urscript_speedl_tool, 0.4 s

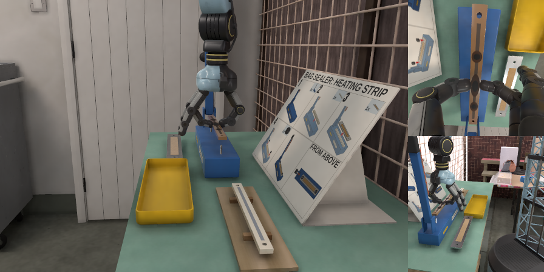R 37 231 943, 0 100 0, -100 0 -10, 15, tips 0 -21 157, 30 97 176, 0 17 159, -30 95 176. Camera 1094, 0 27 96, 100 -2 0

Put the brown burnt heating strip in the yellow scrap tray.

speedl(in_tool([0.094, 0.063, -0.009, 0.00, 0.00, 0.00]), a=5)
rq_move(254)
set_thumb([0.000, 0.000, 0.000])
set_index([0.000, 0.000, 0.000])
set_middle([0.000, 0.000, 0.000])
set_ring([0.000, 0.000, 0.000])
